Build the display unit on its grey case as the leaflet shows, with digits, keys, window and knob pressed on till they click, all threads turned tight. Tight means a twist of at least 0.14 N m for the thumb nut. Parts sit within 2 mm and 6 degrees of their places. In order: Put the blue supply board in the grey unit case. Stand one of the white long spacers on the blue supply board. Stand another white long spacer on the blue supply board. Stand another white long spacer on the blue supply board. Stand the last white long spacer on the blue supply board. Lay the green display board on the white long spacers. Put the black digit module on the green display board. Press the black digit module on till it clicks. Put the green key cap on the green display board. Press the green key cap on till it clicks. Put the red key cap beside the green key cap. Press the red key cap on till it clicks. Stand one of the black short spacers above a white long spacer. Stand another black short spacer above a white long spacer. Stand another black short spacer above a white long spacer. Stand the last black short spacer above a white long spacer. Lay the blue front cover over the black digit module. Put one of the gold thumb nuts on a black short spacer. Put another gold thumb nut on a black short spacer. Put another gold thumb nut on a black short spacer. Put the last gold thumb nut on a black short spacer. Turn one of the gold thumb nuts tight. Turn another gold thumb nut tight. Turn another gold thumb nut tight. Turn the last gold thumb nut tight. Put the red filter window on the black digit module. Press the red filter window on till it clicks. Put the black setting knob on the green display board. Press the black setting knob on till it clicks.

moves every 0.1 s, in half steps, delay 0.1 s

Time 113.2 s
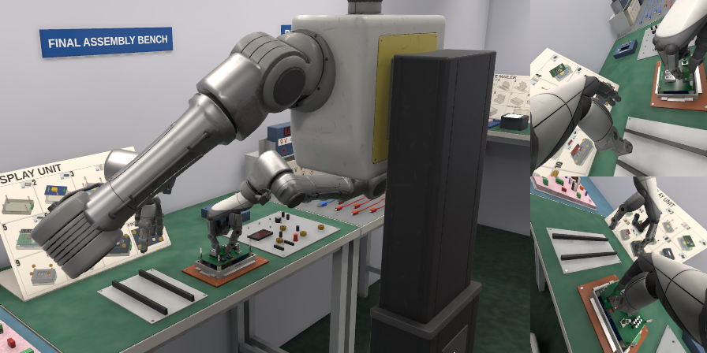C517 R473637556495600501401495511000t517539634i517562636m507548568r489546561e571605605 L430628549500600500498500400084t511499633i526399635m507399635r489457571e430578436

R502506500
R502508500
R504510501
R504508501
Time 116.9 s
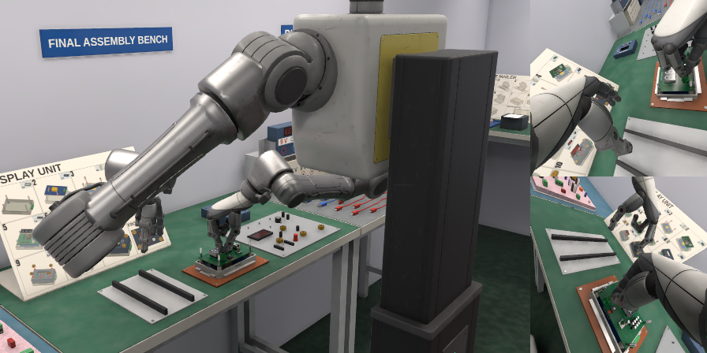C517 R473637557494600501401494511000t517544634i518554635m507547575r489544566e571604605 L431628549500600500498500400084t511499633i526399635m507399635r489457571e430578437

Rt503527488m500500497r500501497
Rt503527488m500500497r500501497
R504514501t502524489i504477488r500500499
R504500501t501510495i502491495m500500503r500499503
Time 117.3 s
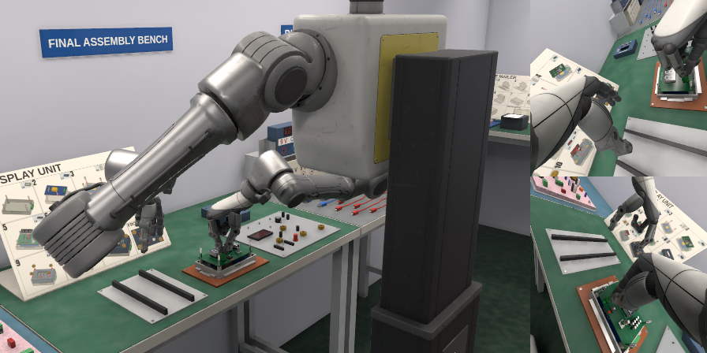C517 R473637557494600501401494510000t517544634i518554635m507547571r489545563e571604605 L430628549500600500498500400084t511499633i526399635m507399635r489457571e430578437

R508486503t499494500i499508500m500500507r500498507
R514472511t498488501i497514501m500499508r500498507
R530468527m500500505r500500505e521482530
R551478549e551472547
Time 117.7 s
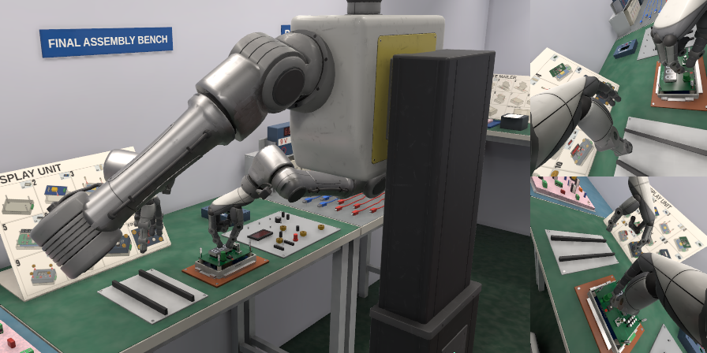C517 R475633559495600501401495511006t516535634i517566636m507547579r489543570e572603608 L430628549500600500498500400084t511499633i526399635m507399635r489457571e430578436

R569492570i500503500e584464556
R585502589e612452561
R593506597e626438559
R597510599e631424554
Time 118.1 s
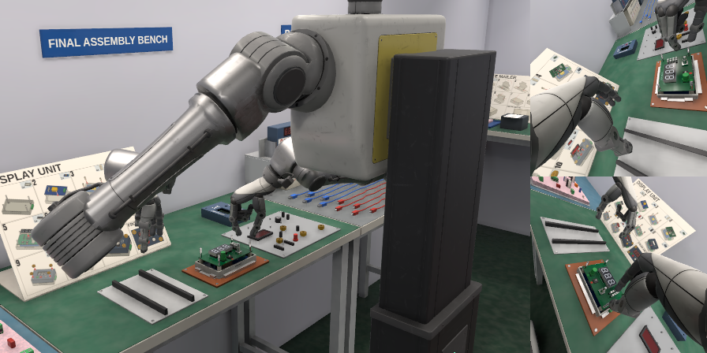C517 R489632574495600501401495511009t516532634i517568636m507547580r489543571e587597616 L430628549500600500498500400084t511499633i526399635m507399635r489457571e430578436

R597514599e628414546
R595518599e622408536
R588518592e605408528
R580518582
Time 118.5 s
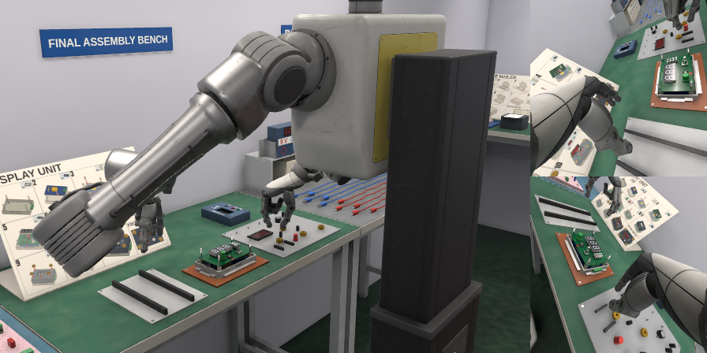C517 R508635594495600501401495510009t516532634i517569636m507547580r489543571e614580626 L430628549500600500498500400084t511499633i526399635m507399635r489457571e430578436

R562516565
R543516544
R523512522
R509506508
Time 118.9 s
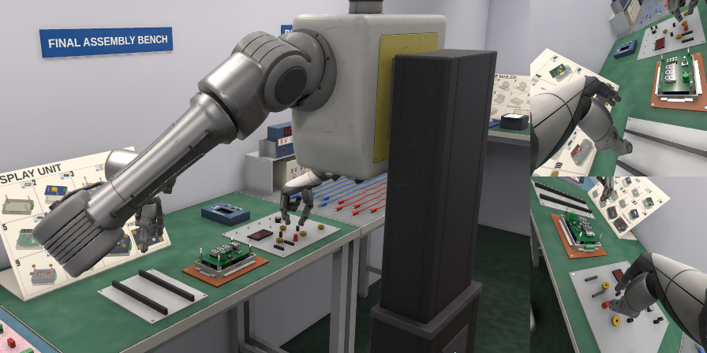C517 R520639607495600500401495511009t516532634i517569636m507547580r489543571e629565628 L430628549500600500498500400084t511499633i526399635m507399635r489457571e430578437

R502500500
hold
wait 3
R499500496
hold
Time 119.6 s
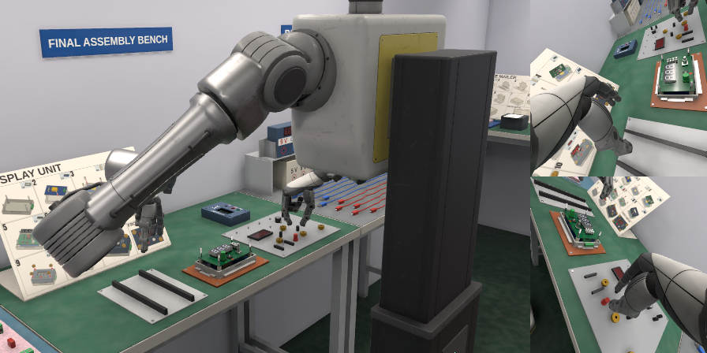C517 R520639607495600501401495511009t516532634i517569636m507547580r489543571e629565628 L430628549500600500498500400084t511499633i526399635m507399635r489457571e430578437

hold
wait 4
R500508498
R502518498
R502530498
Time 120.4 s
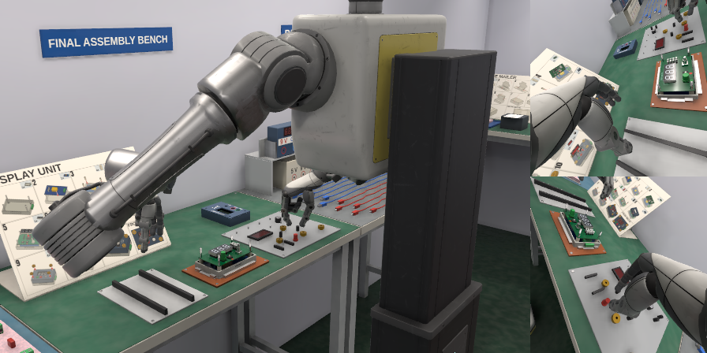C517 R520640607495600501401495511009t516532634i517569636m507547580r489543571e628567627 L430628549500600500498500400084t511499633i526399635m507399635r489457571e430578437

R502536498
R500532498
R500522498t501503500i500497500
R502512498t501506500i500494500
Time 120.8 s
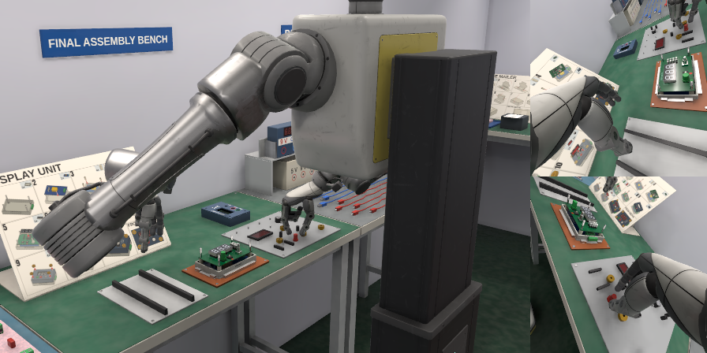C517 R520646607495600501401495511009t516532634i517569636m507547580r489543571e628570625 L430628549500600500498500400084t511499633i526399635m507399635r489457571e430578437

Ri500494500
Rt501505500i501495500
Rt500503499i501495499
Rt500507498i501492497m500500497r500500497
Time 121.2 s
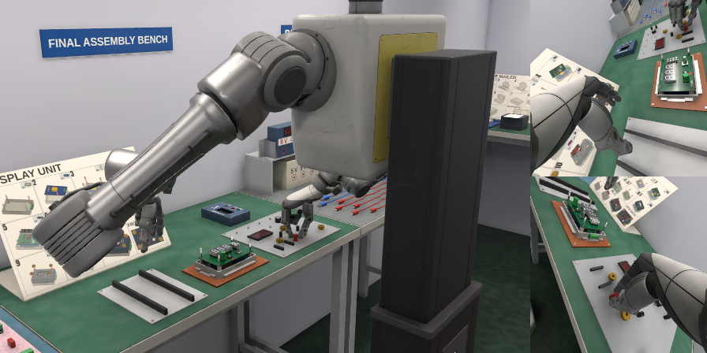C517 R520648607495600501401495511001t516538635i517563636m507547580r489543571e628571624 L430628549500600500498500400084t511499633i526399635m507399635r489457571e430578437

Rt501508497i501491496
Rt501510497i501491497m500500496r500500497
Rt501510497i501492498m500500497r500500497
Rt501509498m500500497r500500497
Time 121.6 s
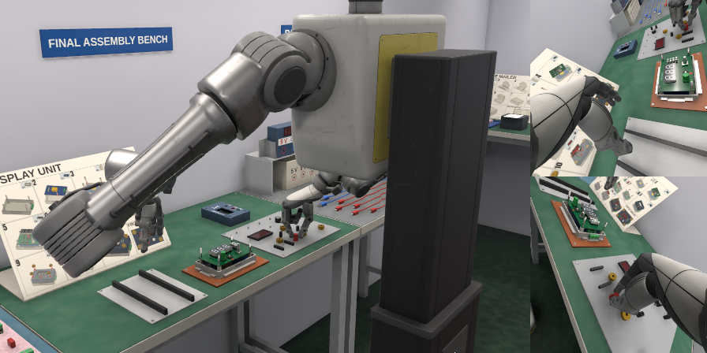C517 R520648607495600501401495511000t516538634i517561635m507547577r489544568e628571624 L430628549500600500498500400084t511499633i526399635m507399635r489457571e430578437

Rt501509497m500500497r500500497
R500496498t501509497m500500497r500501497
R497486495
R492472488t501509498m500500497r500501497
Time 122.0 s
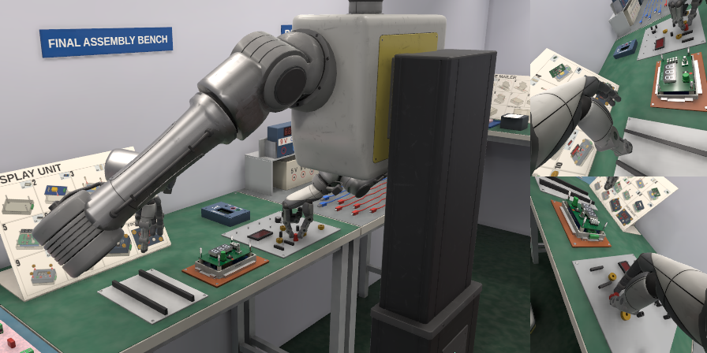C517 R520648607495600501401495511000t517539634i517562636m507547573r489544564e628571624 L430628549500600500498500400084t511499633i526399635m507399635r489457571e430578437

R473462469
R452458447t501509498m500500497r500501498e452530508
R433456428e426552504
R423458416t501509497i502491497m500501498r500502499e410566495
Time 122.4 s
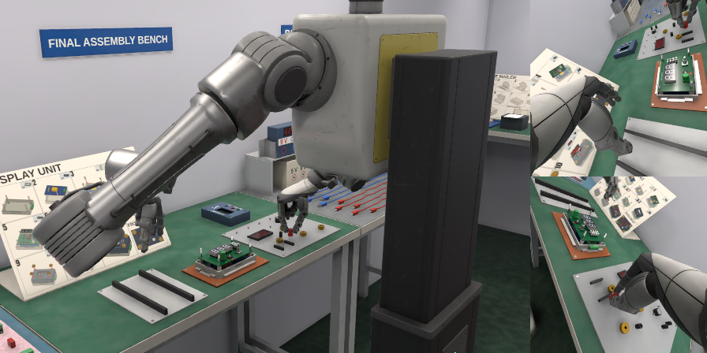C517 R515641601495600501401495511000t517539634i517562636m507548570r489545561e624573625 L431627549500600500498500400084t511499633i526399635m507399635r489457571e430578437

R419462412e397576485
R420464410t501508497e389574475
R420468410e380570468
R418472409e377562459
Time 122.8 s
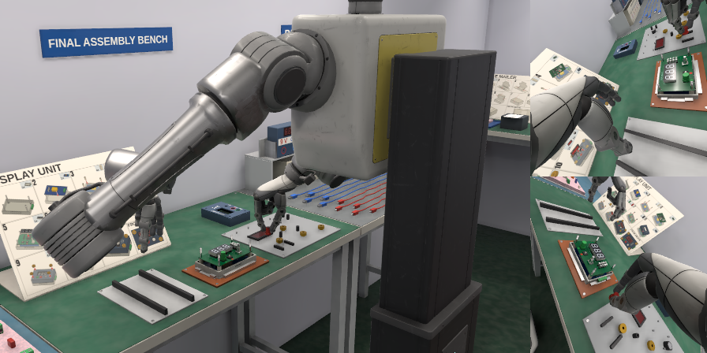C517 R496633581495600501401495511000t517538634i518561636m507549568r489547560e597592621 L430628549500600500498500400084t511499633i526399635m507399635r489457571e430578437

R419482412e380556454
R426490419e393544450
R445504438e424532457
R464518458e457520468
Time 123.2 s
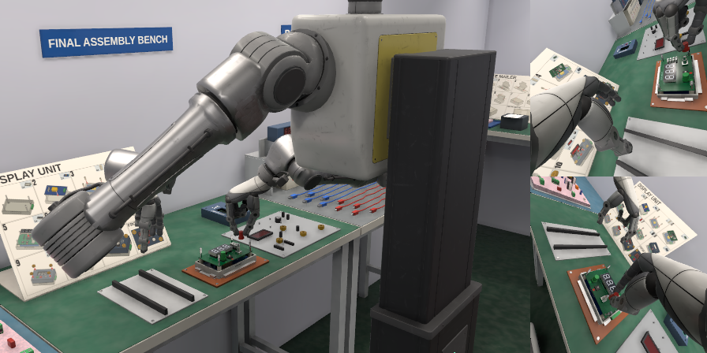C517 R481630566496600501401496511001t517538634i518561636m507549568r489547560e579600613 L430628549500600500498500400084t511499633i526399635m507399635r489457571e430578437

R485534479
R497536493
R502524500
hold
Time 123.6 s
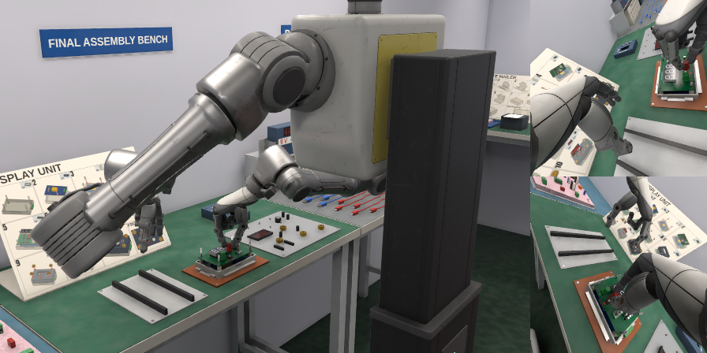C517 R476636560496600501401496511001t517538634i518561636m507549568r489547560e574603608 L430628549500600500498500400084t511499633i526399635m507399635r489457571e430578436

R502500500
hold
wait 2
R504498501
R504498503
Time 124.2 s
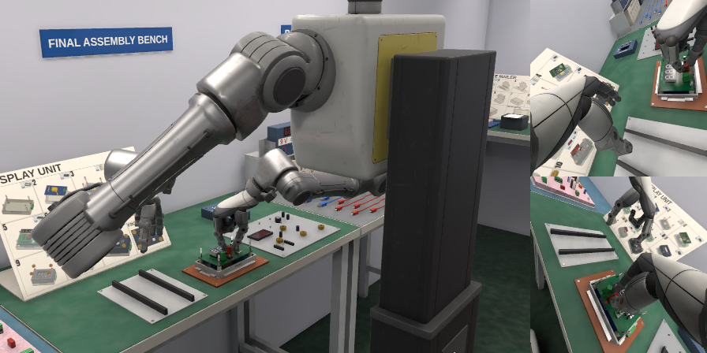C517 R476637560495600501401495511001t517538634i518561636m507549568r489547560e575603607 L430628549500600500498500400084t511499633i526399635m507399635r489457571e430578436

hold
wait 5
R502500500
R502502500
R502504500
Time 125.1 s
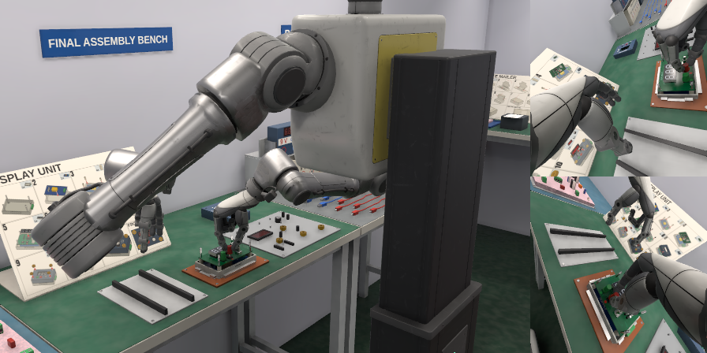C517 R476637561495600501401495511001t517538634i518561636m507549568r489547560e575603608 L430628549500600500498500400084t511499633i526399635m507399635r489457571e430578436

R502508500
R502508500t503509498
hold
hold
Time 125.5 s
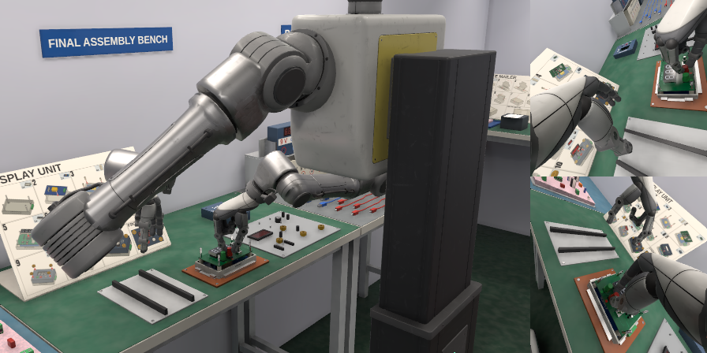C517 R476639561495600501401495511001t517538634i518561636m507549568r489547560e576603607 L430628549500600500498500400084t511499633i526399635m507399635r489457571e430578436

hold
Rt501504499i500496499
Rt500500499i500499500
Rt500499500i500501500
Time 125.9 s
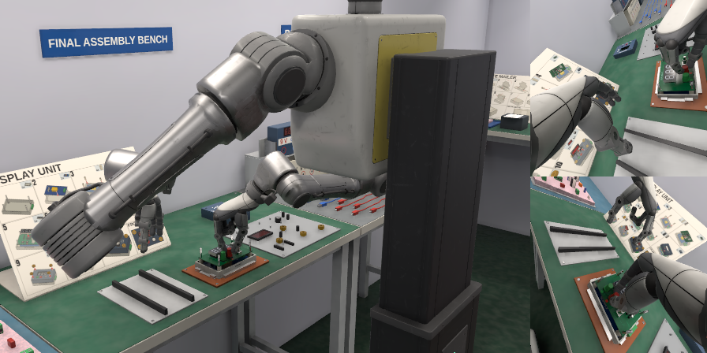C517 R476639561495600501401495511001t516538634i518562636m507549568r489547560e576603607 L430628549500600500498500400084t511499633i526399635m507399635r489457571e430578436

hold
Rt500499500i500501500
Ri500501500
Rt500496500i500504500
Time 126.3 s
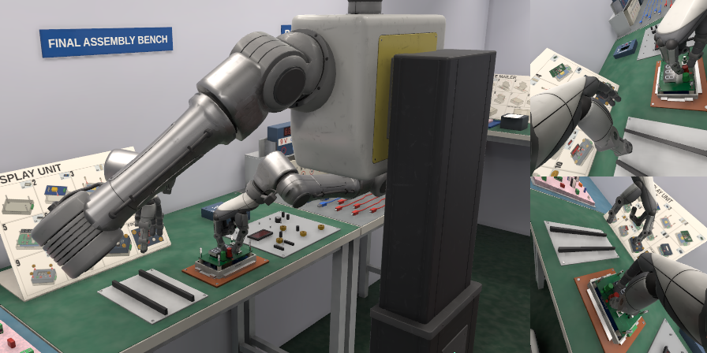C517 R476639561495600501401495511004t516536634i518563636m507549568r489547560e576603607 L430628549500600500498500400084t511499633i526399635m507399635r489457571e430578436

hold
Rt500499500i499503500m500501503r500498504
Rm500500505r500499505
R502494498m500497507r500499506
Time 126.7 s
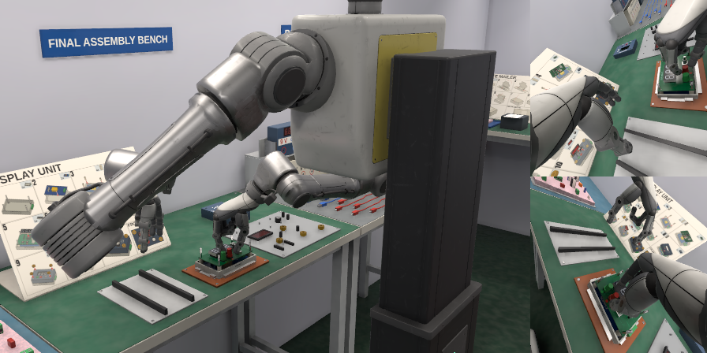C517 R476639561495600501401495511008t516533634i517567636m507549570r489546562e576603607 L430628549500600500498500400084t511499633i526399635m507399635r489457571e430578436

R502486498m500498507r500499505
R502478500r500498504
R504476501m500501504r500498504
R504480503t500503500i500495500m499500503
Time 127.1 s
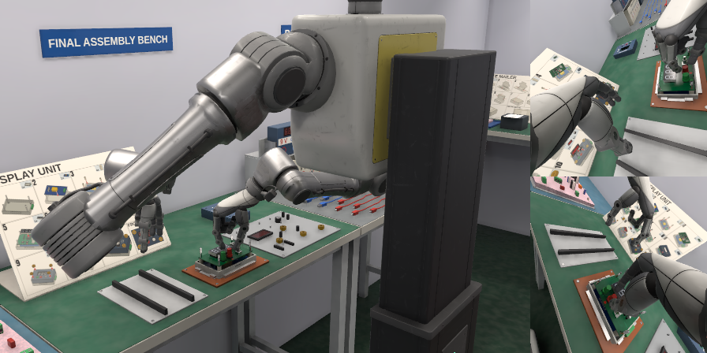C517 R476636561495600501401495511007t516534634i517567636m507547577r489544569e575603607 L430628549500600500498500400084t511499633i526399635m507399635r489457571e430578436

Rt501505500i500493500
R502498502i501493499m500500501
Rt501504500i501493499
R502502500t501504500i501494500
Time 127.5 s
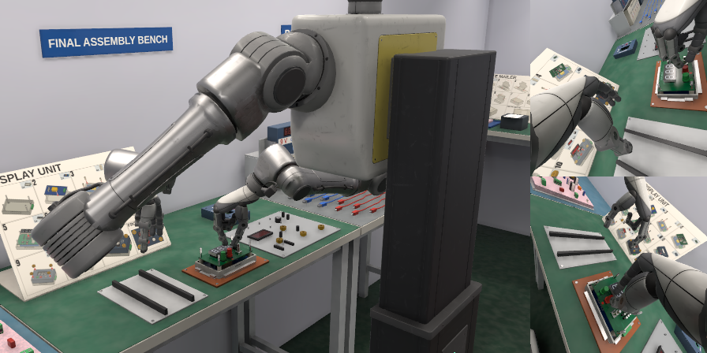C517 R476634561495600501401495511000t517539634i518559635m507547580r489543571e574603608 L430628549500600500498500400084t511499633i526399635m507399635r489457571e430578436

R502506500t500504500
R504512501t501504500
R504514501t501504500
R502514498t500504498i500495498
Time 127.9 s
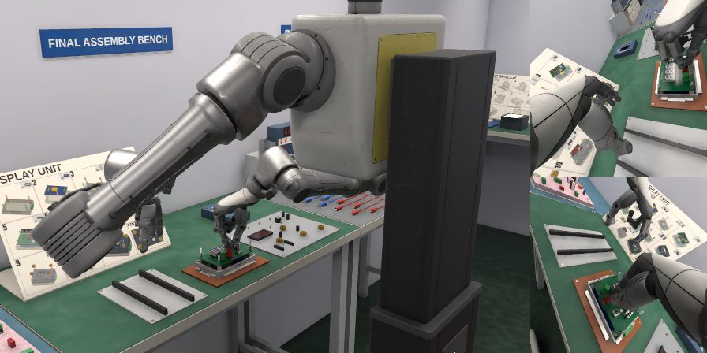C517 R476636561495600501401495511000t517543635i518556636m507547580r489543571e575603608 L430628549500600500498500400084t511499633i526399635m507399635r489457571e430578436

R502516498t501514495i502484494m500500497r500501498
R502520500498500500500t503524489i505474488r500500497e504498503
R504522501t504529487i506472486m500500496r500500497e504498503
R504522501t503528487m500500497r500500497
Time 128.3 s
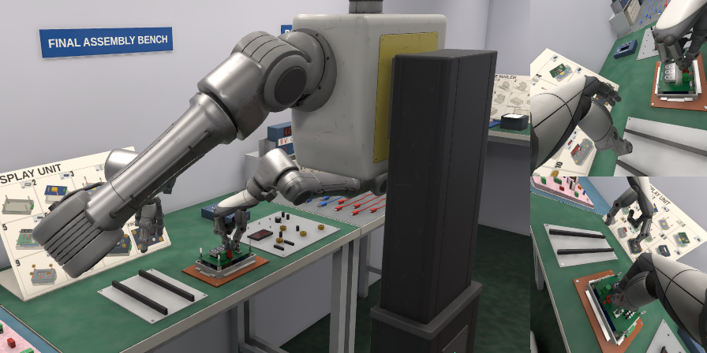C517 R476637561494600500401494511000t517543634i518554635m507547577r489543568e576603608 L431627549500600500498500400084t511499633i526399635m507399635r489457571e430578437

Rt503528487m500500497r500500497
Rt503528488m500500497r500500497
Rt503528488m500500497r500501497
Rt503528487m500500497r500501497
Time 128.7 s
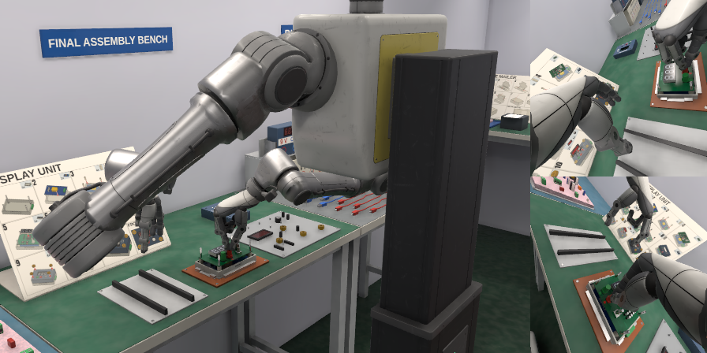C517 R476637561494600500401494511000t517543634i518554635m507547573r489544565e576603608 L430628549500600500498500400084t511499633i526399635m507399635r489457571e430578437

R504514501t503524489i505476488m500500499r500500499
R504496501t501511495i502491495m500500503r500499503
R509482508500502498500t499496499i499508499m500500507r500499506
R517472519500506500500t498490500i498514500m500500507r500499506
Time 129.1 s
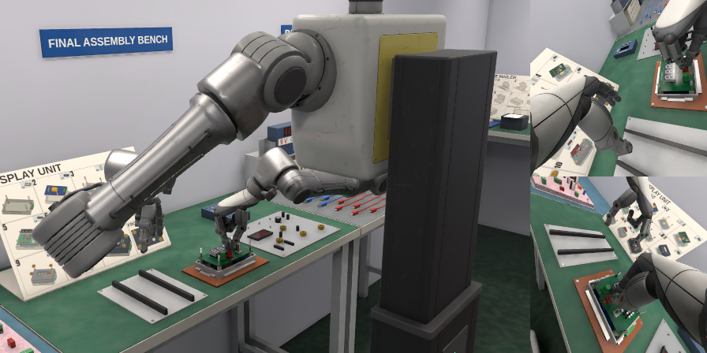C517 R476636561495600500401495511000t517544633i518555635m507547574r489543565e575603608 L430628549500600500498500400084t511499633i526399635m507399635r489457571e430578437

R534472540500512500500t498490501i498512501m500500505r500500505
R555482570502520500500e564480529
R573494597502526500500e594472534
R583504611500530500500e612464531
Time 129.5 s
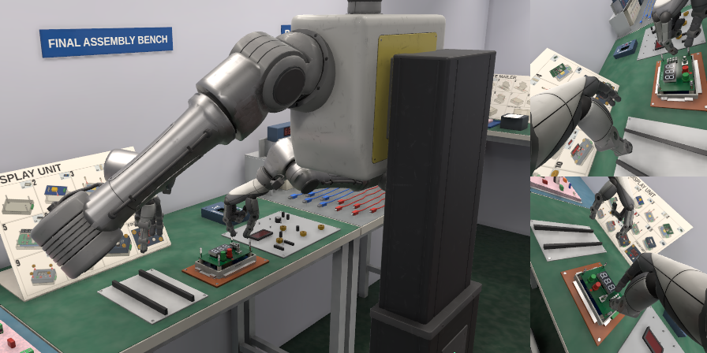C517 R486632575495600501403495524007t516534634i516567635m507547580r489543571e588599613 L430628549500600500498500400084t511499633i526399635m507399635r489457571e430578436

R588510618500532500500e619456526
R590514620502534500500e616450521
R588516620502534500500e611446514
R588518620502532500500e602442509
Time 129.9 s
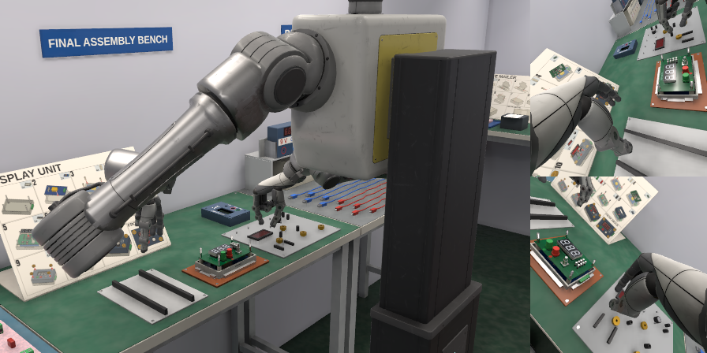C517 R502634596495600501410495543007t516533634i516567635m507547580r489543571e607592617 L430628549500600500498500400084t511499633i526399635m507399635r489457571e430578436

R585518613502532500500e588442505
R578520604502530500500
R561520583502524500500
R543518558500516498500
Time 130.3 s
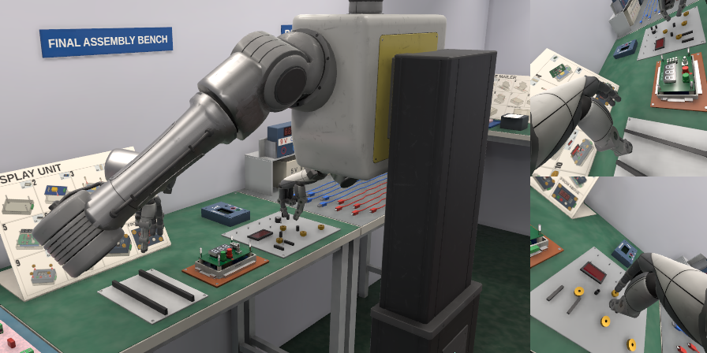C517 R518638619495600502421495561008t516533634i516567635m507547580r489543571e626580618 L430627549500600500498500400084t511499633i526399635m507399635r489457571e430578436

R523512530500510498500
R508506512502504500500
hold
R500498498
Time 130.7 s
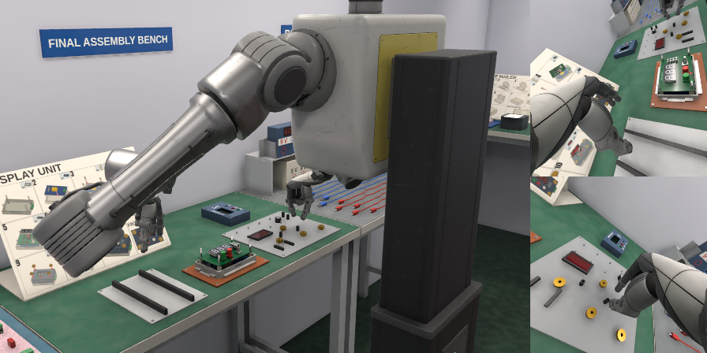C517 R523640625496600503425495566008t516533634i516567635m507547580r489543571e631577617 L430628549500600500498500400084t511499633i526399635m507399635r489457571e430578437

hold
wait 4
R501498496
hold
R500500498
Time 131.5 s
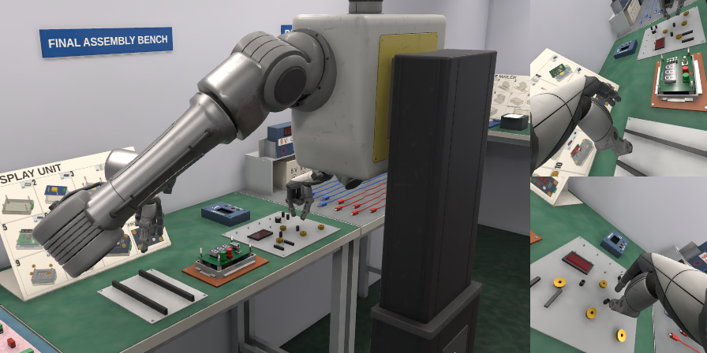C517 R522640625496600503425495566008t516533634i516567635m507547580r489543571e631577617 L430628549500600500498500400084t511499633i526399635m507399635r489457571e430578437

hold
hold
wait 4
R500506498
R500518498
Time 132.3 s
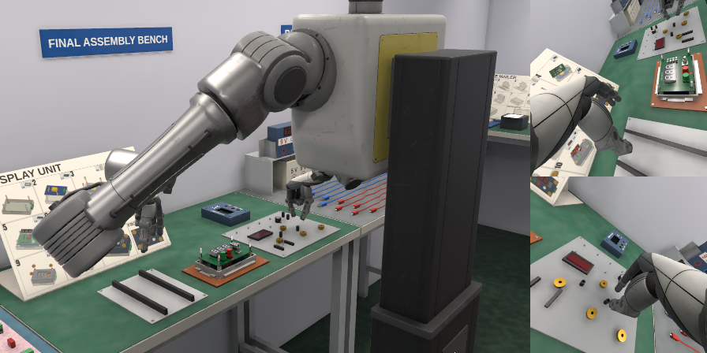C517 R522641625496600503425495566008t516533634i516567635m507547580r489543571e631577617 L430628549500600500498500400084t511499633i526399635m507399635r489457571e430578437

R502530498
R502536498500500498500
R501530496
R500522498t500502500i500498500e494508497
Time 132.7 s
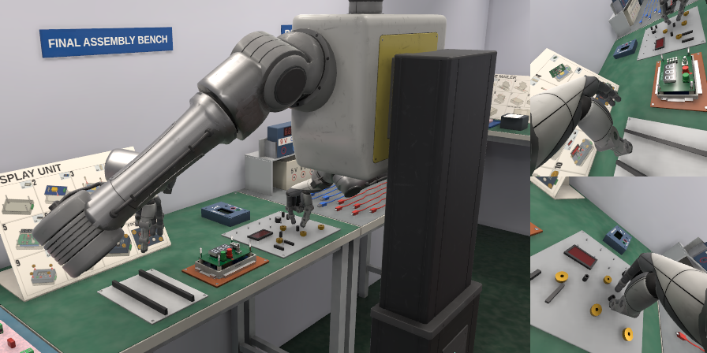C517 R522647625497600503425495566008t516533634i516567635m507547580r489543571e630581615 L430628549500600500498500400084t511499633i526399635m507399635r489457571e430578437

Rt501505500i501495500e498502500
hold
Rt501504500i501495500
R500500498i500498500
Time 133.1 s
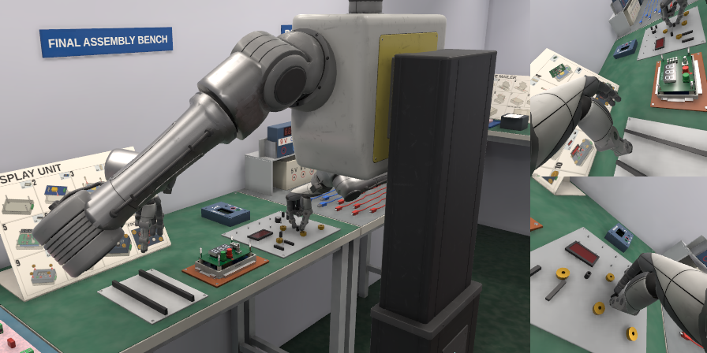C517 R522649625497600503425495566001t516538634i517563636m507547580r489543571e630581614 L430628549500600500498500400084t511499633i526399635m507399635r489457571e430578437

Rt500504499i500495499m500500499r500500499
Rt501508498i501492497m500500496r500500497
R502498498t500507498
Rt500508497i501492497m500500496r500500497
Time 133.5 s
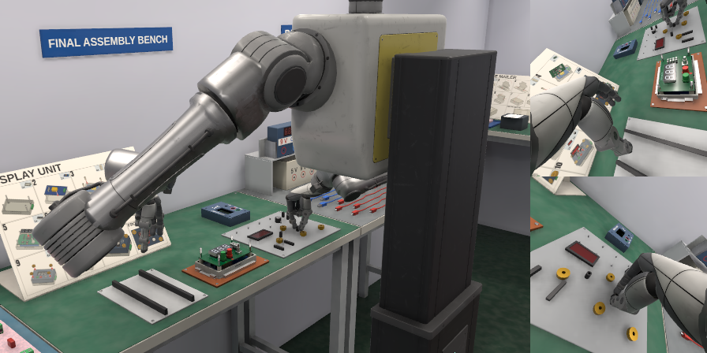C517 R522649625497600503425495566000t517539634i517560635m507547578r489543569e630581614 L430628549500600500498500400084t511499633i526399635m507399635r489457571e430578437

Rt500508498m500500497r500500497
Rt500508498m500500497r500500497
Rt500508498m500500497r500501497
hold
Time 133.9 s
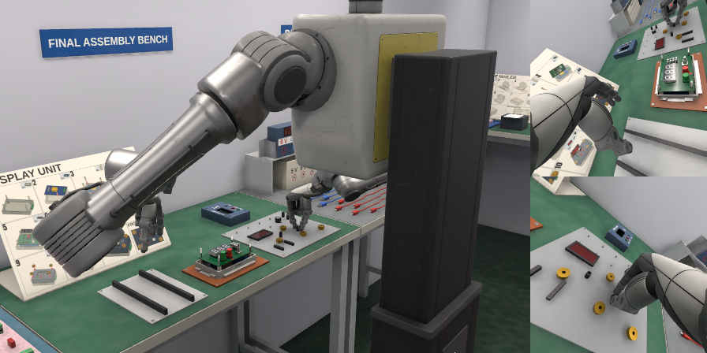C517 R523649625497600503425495566000t517539634i517560635m507547573r489544565e630581614 L430628549500600500498500400084t511499633i526399635m507399635r489457571e430578437

R500496498t500508498m500500497r500501497
R497486495t500508498m500500497r500501497
R491474490t500508497m500500497
R474466473t500508497m500501497r500501498
